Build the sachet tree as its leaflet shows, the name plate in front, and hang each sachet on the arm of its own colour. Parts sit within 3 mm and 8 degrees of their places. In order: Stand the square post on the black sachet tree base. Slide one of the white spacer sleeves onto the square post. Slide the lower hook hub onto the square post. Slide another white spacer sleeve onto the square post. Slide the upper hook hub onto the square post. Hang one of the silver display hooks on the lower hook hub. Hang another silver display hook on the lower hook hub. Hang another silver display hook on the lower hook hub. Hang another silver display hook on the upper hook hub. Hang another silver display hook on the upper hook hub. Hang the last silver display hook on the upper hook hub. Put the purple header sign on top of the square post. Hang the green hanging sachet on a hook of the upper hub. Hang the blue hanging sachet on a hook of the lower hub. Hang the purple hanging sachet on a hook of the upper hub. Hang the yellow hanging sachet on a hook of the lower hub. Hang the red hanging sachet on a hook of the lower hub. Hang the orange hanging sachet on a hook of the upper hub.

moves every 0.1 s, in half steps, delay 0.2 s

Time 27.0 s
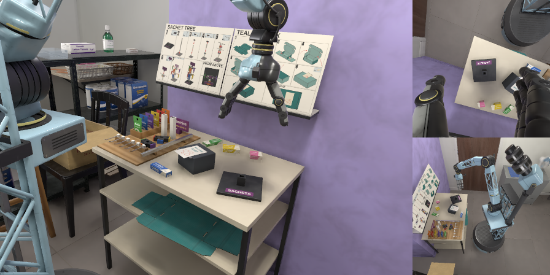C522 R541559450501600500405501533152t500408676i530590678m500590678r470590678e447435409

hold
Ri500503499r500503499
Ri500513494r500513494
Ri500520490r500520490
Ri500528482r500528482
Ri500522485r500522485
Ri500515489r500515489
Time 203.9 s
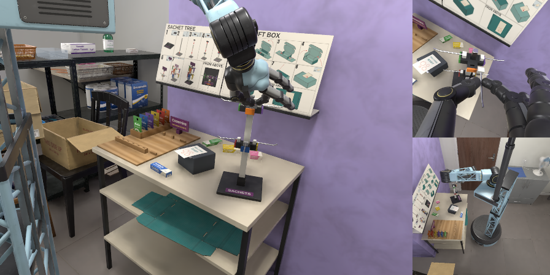C522 R540549451536567565593474475000t500487676i530601673m500510678r470600674e484464510

R490504529504502501500e511428488
R490502529505502503500e513428484
R493508522e514448483
R497510512502500501500e516464484
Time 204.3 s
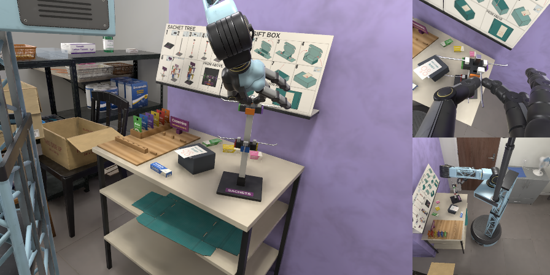C522 R538549456536564567593475474000t500487676i530601673m500510678r470600674e487452508

R499512504e517476485
R499510502e518478483
R500508500e517476485
Re514478486
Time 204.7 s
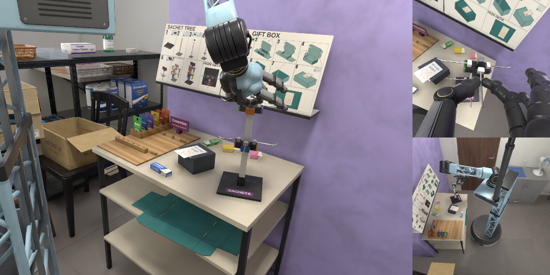C522 R538551459536564568593476473000t500487676i530601673m500510678r470600674e490444505

hold
hold
hold
R499502502
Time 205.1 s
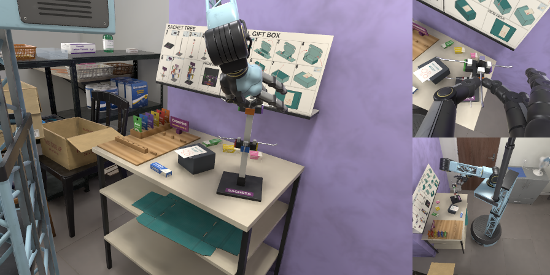C522 R538552459536564568593476473000t500487676i530601673m500510678r470600674e493440503

R500506500
R500512500
R500516500
R500514500
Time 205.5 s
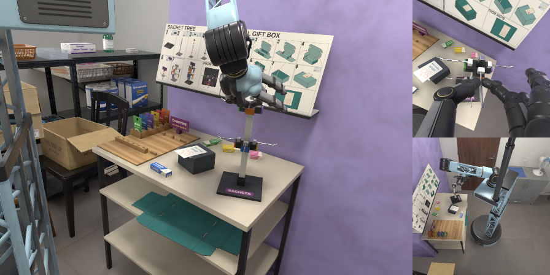C522 R538553459536564568593476473000t500487676i530601673m500510678r470600674e493440503

R500510500
hold
hold
hold
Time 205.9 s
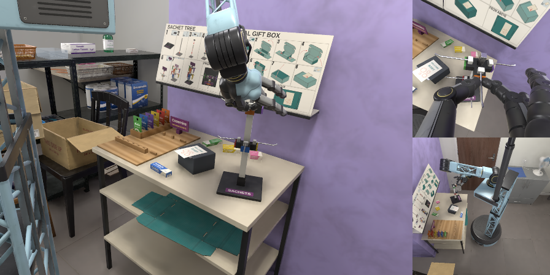C522 R538556459536564568593476473000t500487676i530601673m500510678r470600674e494442502

Rt500502499m500496499
Rt500499500m500499500
Rm500501500
Rt500499500
Rt500499500m500501500
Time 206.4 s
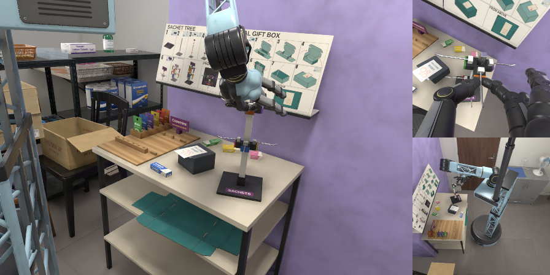C522 R538556459536564568593476473001t500486676i530601673m500511678r470600674e494442502

Rt500498500m500501500
R498500499t500494500i500502499m500505500r500502499
R499498497t500490500i500512493m500509500r500513492
R496494492t500486500i500516490m500511500r500516490
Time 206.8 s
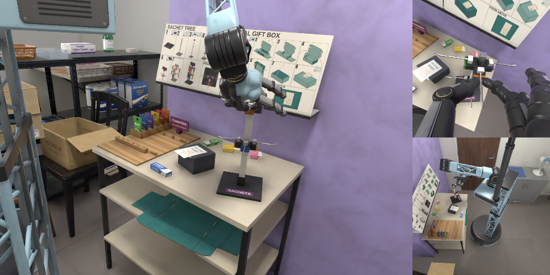C522 R538556459536564568593476473004t500485676i530601673m500512678r470600674e494442502

R493488486i500516489m500511500r500516489
R488480478t500493500i500513490r500513490e520476477
R487472479i500509493r500509493e524450471
R494462506502502501500t500499500r500506495e499432483
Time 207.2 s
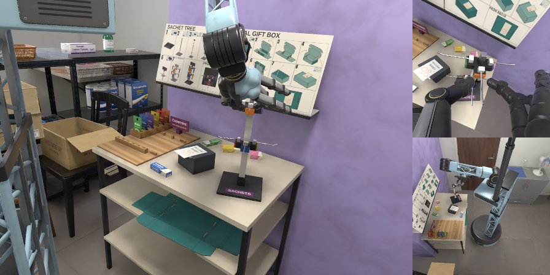C522 R537554457536564568593476473028t500473676i530617663m500524678r470616664e494442502

R501456542501504503500i500502498e457424510
R504452580501506503500e418412529
R506448600501506503500i500502498r500503497e397402535
R503452610501510506500e384402531
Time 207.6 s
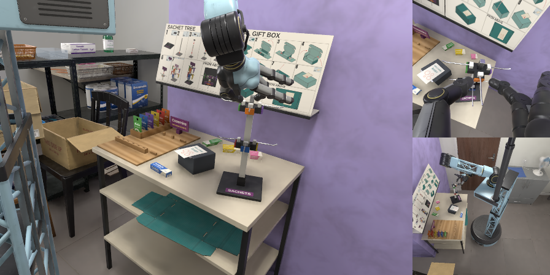C522 R536547460537564568593477471032t500471676i530623659m500527678r470622660e494430499

R501458618501512506500e376410528
R491478626502514504500e380430526
R481498629502514504500e387452526
R467526622503514507500i500503497e398484531
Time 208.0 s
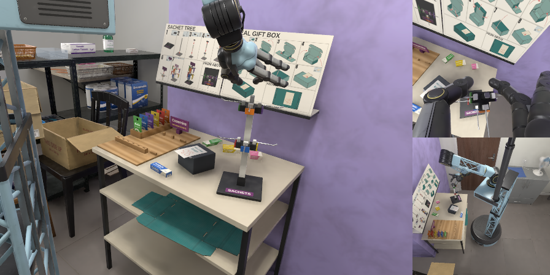C522 R536538483539564566592481465032t500471676i530623659m500527678r470622659e472411505

R456548610504514505500e411510537
R444570595502514504500e422538542
R440582583501512503500e428554543
R437590573501510503500e433566542
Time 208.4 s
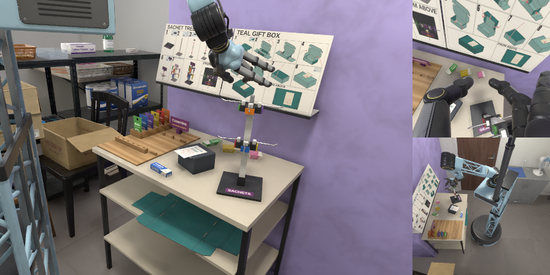C522 R530544506543564564588485455032t500471676i530622659m500527678r470622659e453406511

R434594567503510502500e436572542
R432596563503508502500e438576538
R430596562502508501500e437574533
R430594562501506503500e433572528
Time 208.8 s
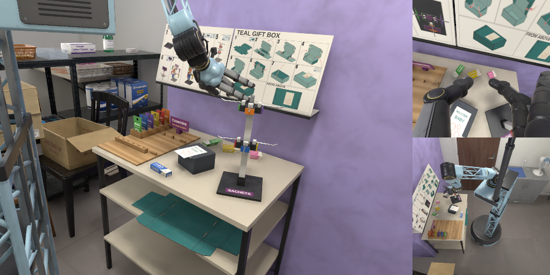C522 R517561521546564562585488449032t500471676i530622659m500527678r470622659e439418519

R429590563501506503500
R428588565502504501500
R428586568502504501500e435566514
R429586570500504500500e427564512
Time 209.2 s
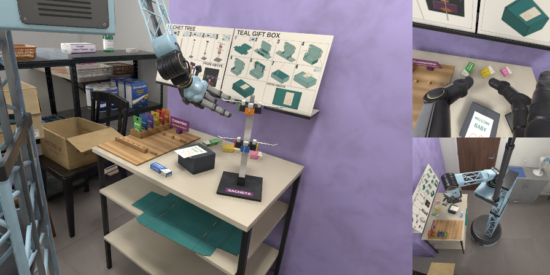C522 R503580534547564560583490445032t500471676i530622659m500527678r470622659e427433525

R428582575499504502500e431562507
R428578579501504503500e437556504
R430572580502504501500
R429570585
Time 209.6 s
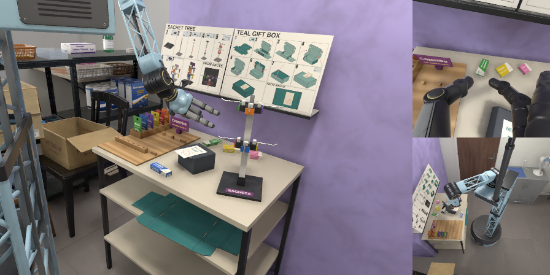C522 R489597549548565559582491443032t500471676i530622659m500527678r470622659e414446527

R428566587500502500500e443552496
R430562590e440556493
R432558594501502503500
R437552590e452552489
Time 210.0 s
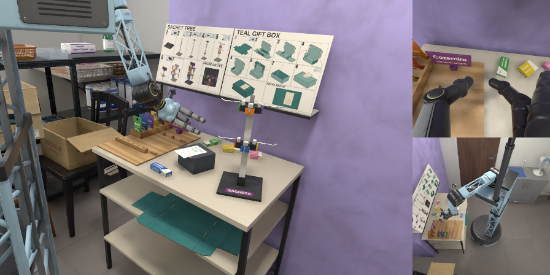C522 R475611566549564559581492441032t500471676i530622659m500527678r470622659e402457527

R447542580
R461528555500500500500
R479516532
R492506512
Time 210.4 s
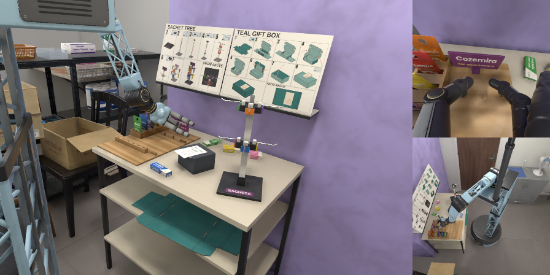C522 R463621584549565558580493440032t500471676i530622659m500527678r470622659e392468525

hold
hold
hold
hold
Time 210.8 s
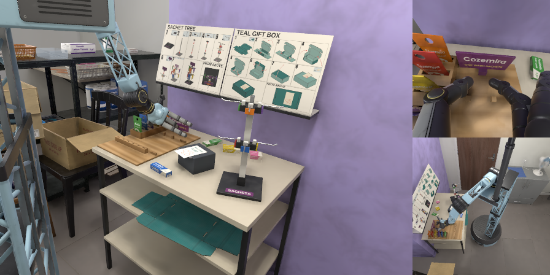C522 R461623586549565558580493440032t500471676i530622659m500527678r470622659e390470524

hold
hold
R503498499
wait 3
R503502502
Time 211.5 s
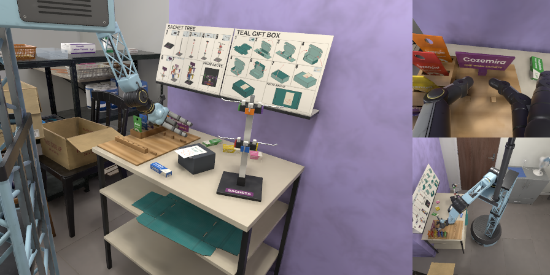C522 R461622586549565558580493440032t500471676i530622659m500527678r470622659e390470524

R507508507
R516516513
R521522519
R523524520501500498500e510538499
R520522521
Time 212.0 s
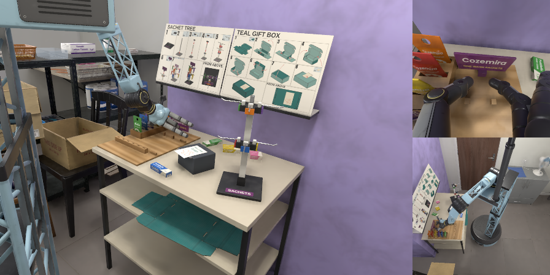C522 R462624588549564558580493440032t500471676i530622659m500527678r470622659e392472524

R515518517
R513512516
R509512508
R504506505
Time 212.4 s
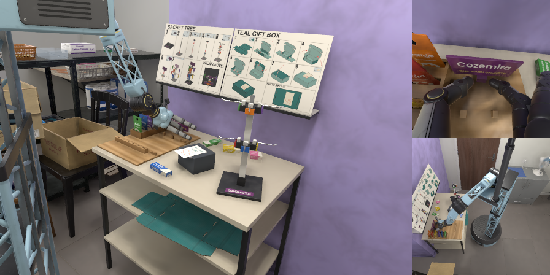C522 R466628592550564559580492440032t500471676i530622659m500527678r470622659e394478524

R502502501
hold
hold
hold
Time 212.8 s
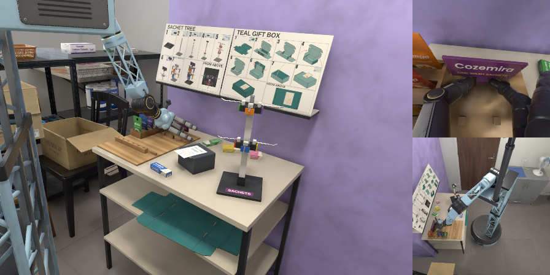C522 R468630593550564559580492440032t500471676i530622659m500527678r470622659e395480524

Rt500503500i500502498m500496500r500503497
Rt500505500m500494500
hold
Rt500505500i500503497m500494500r500503497
Rt500505500m500494500
Rt500505500m500499499
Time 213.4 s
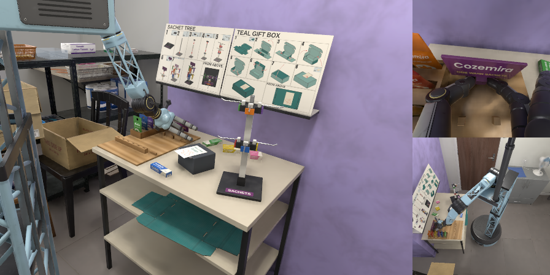C522 R468630593550564559580492440023t500475676i530621660m500522678r470622660e396480524

Rt500507497i500502498m500487495r500502498
Rt500515494i500499501m500475489r500499501
Rt500521490i500495504m500464482r500495504
Ri500493505m500466483r500493506
Rt500522491i500492506m500466483r500492506
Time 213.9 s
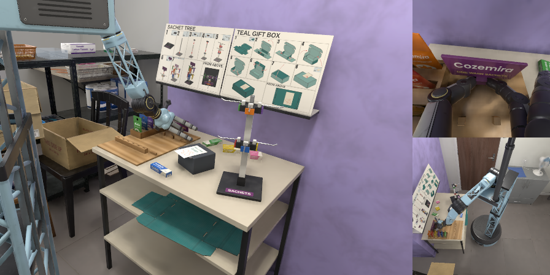C522 R468630593550564559580492440018t500478676i530620662m500520678r470620661e396480524

Rt500521491i500492506r500493505
R501494498i500492505r500495504
R500488500
R500478500i500498501r500498501
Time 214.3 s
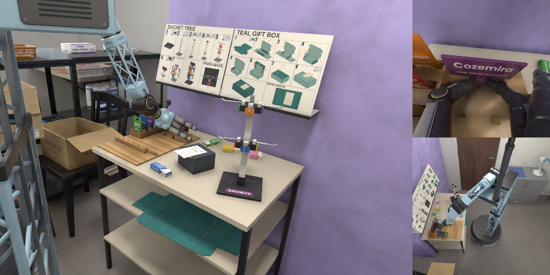C522 R468630593550564558580492440017t500478675i530612668m500519678r470612668e395480524

R500468500i500496502
R506460492i500495503r500498501e499462504
R517456478r500496502e510456507
R532448459500498500500i500496502r500495503e529440510
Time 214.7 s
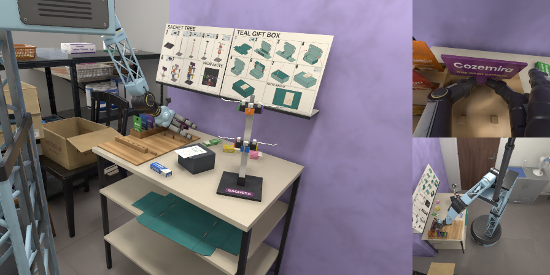C522 R468626593550564559580492440017t500478675i530606671m500519678r470608670e396476525

R545440443500496500500e541428511
R553430432500494500500r500496502
R557424425500494500500i500498501e556418506
R560420420500494500500e563420503
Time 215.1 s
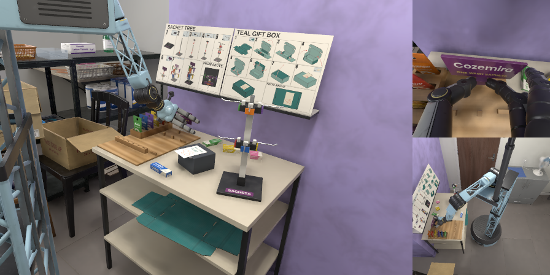C522 R473616586549564559581492441017t500478675i530599675m500519678r470603673e400465526

R564420418499492502500i500498501r500497501e563420499
R567418415499492502500e565422496
R567422415500492500500r500497501e568428492
R567418415500492500500i500499500r500496501e573430488
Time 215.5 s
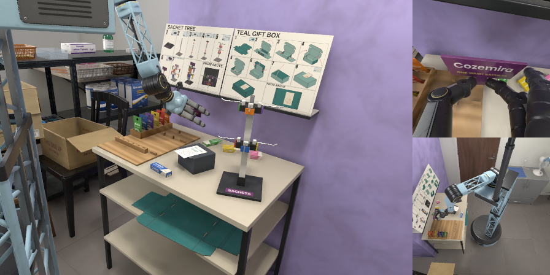C522 R485600571546564561583492445017t500478675i530598675m500519678r470600674e411448527

R567420415500492500500e575432485
R567420415502492501500e574436482
R567422415502490501500i500498501e574440479
R568422413500490500500e574442475
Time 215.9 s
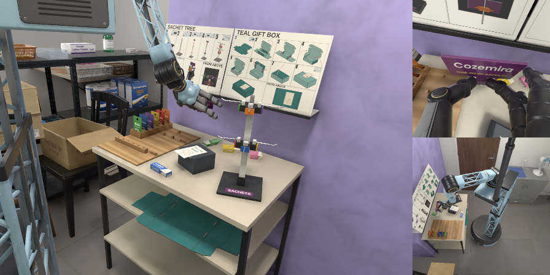C522 R497584553543564563586492450017t500478675i530596676m500519678r470595676e425434525

R569424411500490500500e577444472
R567426410500490500500e583448466
R567428407500488500500e584452464
R566430405500488500500e583456462
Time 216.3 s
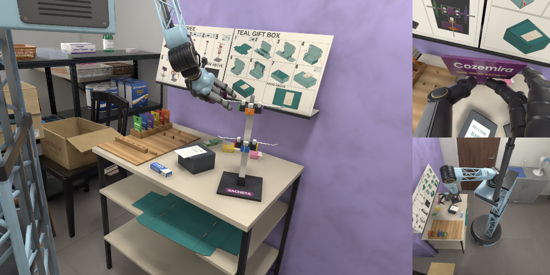C522 R510569536538564566589493455017t500478675i530595677m500519678r470594676e439422520

R565434402500486500500e585462458
R562438400500486500500e588468455
R563444395500486500500e590478454
R559450390500486500500e593488454
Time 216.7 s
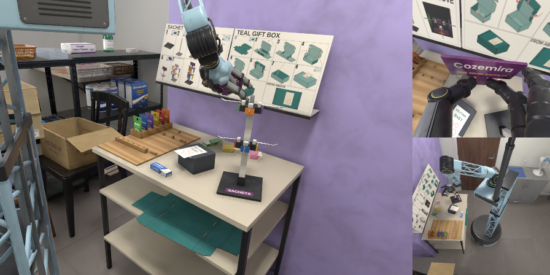C522 R523555517533565569593492463017t500478675i530594677m500519678r470594676e455413513

R556460383500488500500e597500452
R552468383500488500500e594508452
R547476387502490501500e592516453
R537484409500492500500e573514459
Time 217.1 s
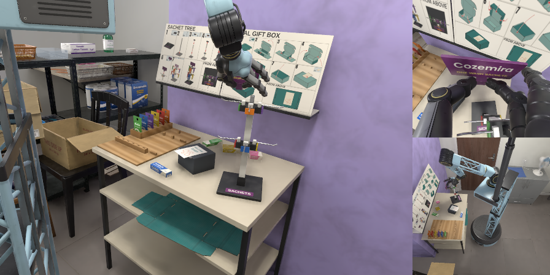C522 R534545496527565571595492471017t500478675i530594677m500519678r470594676e473409504

R524492439e550512471
R511496469500498500500e526506486
hold
R502500497
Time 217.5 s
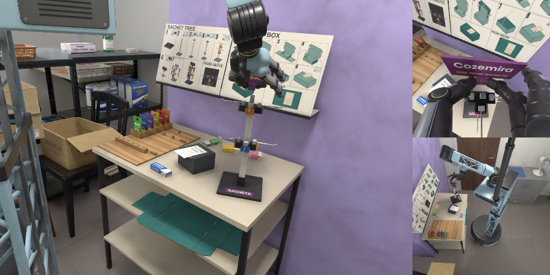C522 R541541477523565573597492476017t500478675i530594677m500519678r470594676e487411496

hold
hold
R499500502
hold
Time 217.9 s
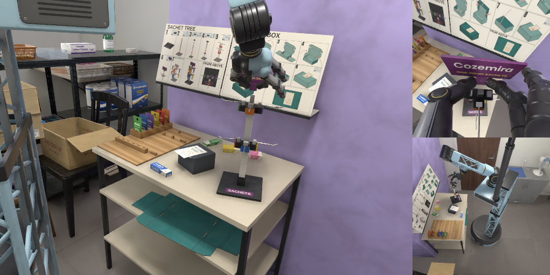C522 R542541476523565573597492476017t500478675i530594677m500519678r470594676e489412495

hold
hold
R500500493500498500500
R500500486
R499502473502496501500
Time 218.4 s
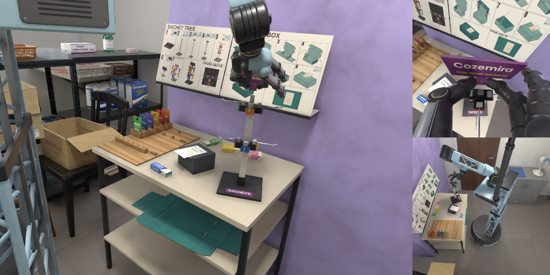C522 R542541476523565573597492476017t500478675i530594677m500519678r470594676e489412495

R497504464503494502500
R498508470
R499512483e517520497
R498514496
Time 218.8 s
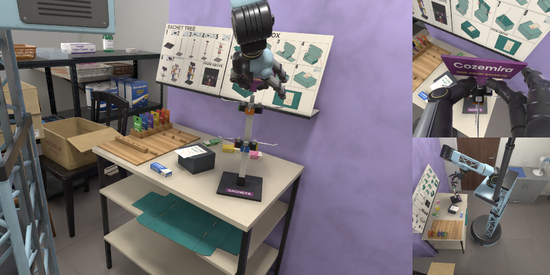C522 R541542471520564574598493479017t500478675i530594677m500519678r470594676e493414493

R498516499
R501514498
R501512498
R500508500
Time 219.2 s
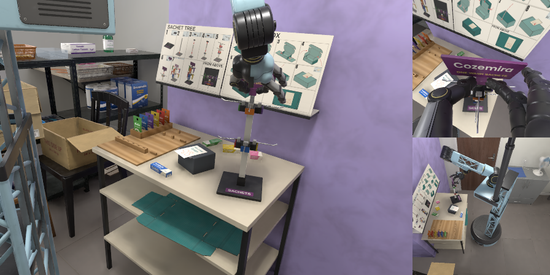C522 R541544470519564574598494480017t500478675i530594677m500519678r470594676e496417492

R500506500
hold
hold
hold
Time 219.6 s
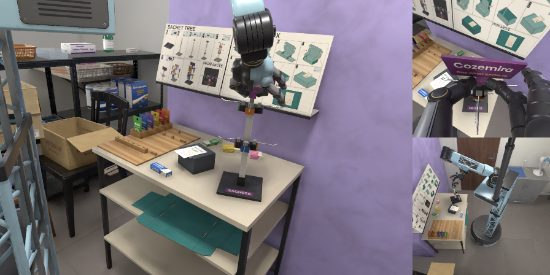C522 R541546469519564574598494480017t500478675i530594677m500519678r470594676e497419492

hold
hold
R500502500
R500506500
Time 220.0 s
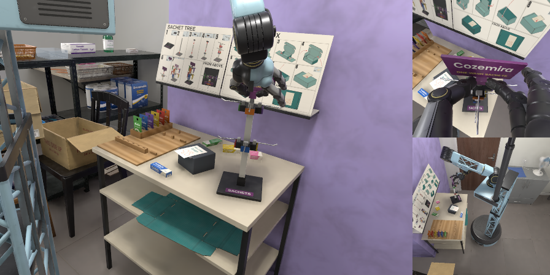C522 R541546469520564574598494480017t500478675i530594677m500519678r470594676e497419492

R500512500
R500516500
R498512499
R498508499
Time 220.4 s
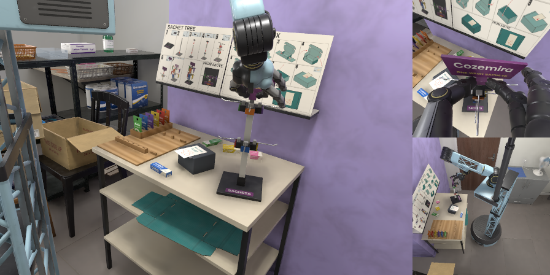C522 R541548469520564574598494480017t500478675i530594677m500519678r470594676e498420492

R500502500e498506506
hold
hold
hold
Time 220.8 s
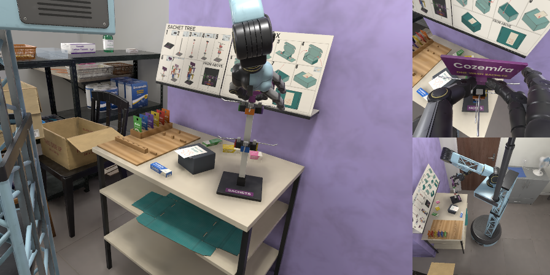C522 R541549469520564574598494480017t500478675i530594677m500519678r470594676e499422492

hold
Rt500511496m500482493
Rt500501500m500499500
Rt500499500m500501500
hold
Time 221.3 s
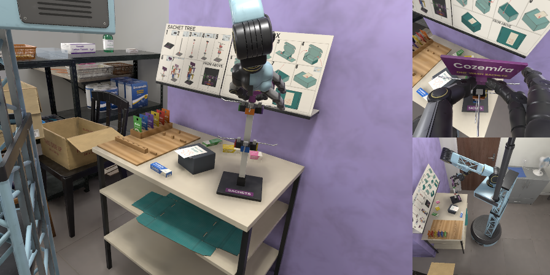C522 R541549469520564574598494480018t500478675i530594677m500519678r470594676e498422493

Rt500499500
Rt500499500i500502499m500500499r500502499
Rt500495500i500504498m500505500r500504498
R499498497t500490500i500517491m500510500r500514493
R498494492t500486500i500522487m500513500r500522488
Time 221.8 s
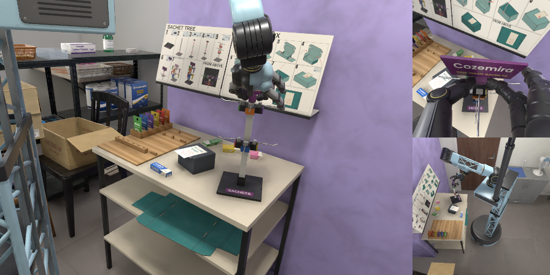C522 R541549469520564574598494480022t500476676i530595677m500522678r470594676e498422493

R496486485t500487500i500520487m500512500r500520488
R494480477t500488500m500511500r500515489
R491472470t500489500i500509493m500510500r500509492
R489456462t500490500i500506495m500510500e502474487
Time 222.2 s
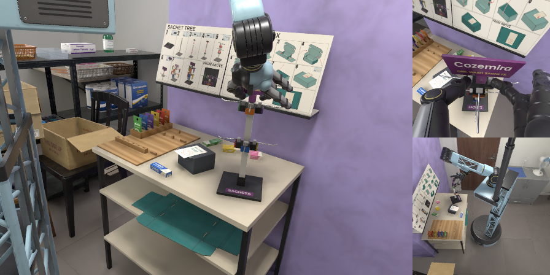C522 R541548468520564574598494480046t500464676i530615665m500533678r470615665e499421492

R487438462i500504496r500504497e492458487
R488416489t500496500i500502498e464428493
R489402524i500502498e431404502
R489404567502500501500i500505496e397398518
